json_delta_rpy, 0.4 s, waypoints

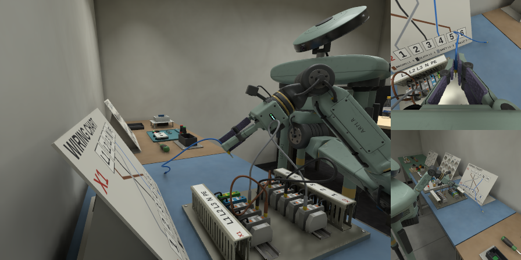R 690 -40 171, 52 -59 -62, -75 -66 0, 6. Base. Camera 1086 265 307, -67 -72 -19, -73 68 -2

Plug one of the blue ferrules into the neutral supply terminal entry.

{"arm": {"position": {"x": 28.3, "y": 51.4, "z": -51.9}, "rotation": {"roll": -1.8, "pitch": -1.9, "yaw": 0.3}, "grip": 0.00}, "base": {"forward": -0.1, "left": 0.0, "turn_left": 0.0}}
